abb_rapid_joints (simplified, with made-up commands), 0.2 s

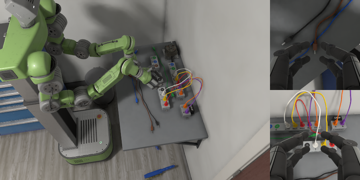R joints -11 -21 78 68 18 -95 129, 630 -132 173, 73 -3 -68, -3 -100 1, 24, tips 18 -20 147, 18 20 147, -18 20 147, -18 -20 147. L joints -18 -16 88 42 62 -150 120, 480 66 74, 0 0 -100, -76 -65 0, 20, tips 18 18 147, 18 -18 146, -18 -18 146, -18 18 147. Torso joints 680. Base. Camera 440 -899 1246, 3 56 -82, 99 -14 -6
T_ROB_R: MoveAbsJ [-11.4,-20.7,77.9,68.1,18.2,-94.6,129.0], v10, fine, tool0;
T_ROB_R: g_MoveTo 24.4;
T_ROB_R: Set_thumb [18.5,-20.4,146.7];
T_ROB_R: Set_index [18.4,20.1,146.8];
T_ROB_R: Set_middle [-18.4,20.5,147.0];
T_ROB_R: Set_ring [-18.4,-19.9,147.0];
T_ROB_L: MoveAbsJ [-18.3,-16.3,87.8,42.3,61.5,-149.8,120.2], v10, fine, tool0;
T_ROB_L: g_MoveTo 19.6;
T_ROB_L: Set_thumb [18.3,17.7,146.6];
T_ROB_L: Set_index [18.4,-17.9,146.4];
T_ROB_L: Set_middle [-18.4,-18.3,146.5];
T_ROB_L: Set_ring [-18.4,18.2,146.7];
Set_torso [680.3];
Set_base [0.0,0.0,0.0];

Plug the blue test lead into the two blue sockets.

T_ROB_R: MoveAbsJ [-9.7,-13.3,82.6,58.3,27.3,-107.0,131.7], v200, fine, tool0;
T_ROB_R: g_MoveTo 24.1;
T_ROB_R: Set_thumb [18.5,-20.5,146.7];
T_ROB_R: Set_index [18.4,20.2,146.7];
T_ROB_R: Set_middle [-18.4,20.6,146.9];
T_ROB_R: Set_ring [-18.4,-19.1,147.1];
T_ROB_L: MoveAbsJ [-18.3,-16.3,86.5,42.6,60.9,-148.8,119.2], v50, fine, tool0;
T_ROB_L: g_MoveTo 19.7;
T_ROB_L: Set_thumb [18.3,17.5,146.4];
T_ROB_L: Set_index [18.4,-18.1,146.8];
T_ROB_L: Set_middle [-18.4,-18.2,147.0];
T_ROB_L: Set_ring [-18.4,17.8,147.2];
Set_base [-0.1,0.1,0.0];
